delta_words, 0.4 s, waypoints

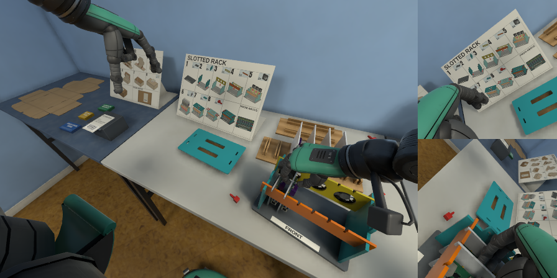R 194 367 217, 8 98 17, -81 -3 58, 12, tips 15 34 125, 24 60 125, 6 61 126, -10 40 66, -21 39 60. L -169 137 360, 0 100 0, -47 0 -88, 96, tips 15 11 123, 23 -104 125, 6 -103 125, -10 -40 66, -21 -39 59. Base. Head 28 37. Camera 1289, -4 69 72, 100 6 0

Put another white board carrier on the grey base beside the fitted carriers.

R right 32 up 65 near 22 cw 10 tipleft 1 open 1t500500500i499500500m500500500r500500500l500500500 L right 82 down 27 near 3 tipaway 3 cw 13 tipleft 2 close 35t500481501i500521501m500522500r500500500l500500500 B500500500
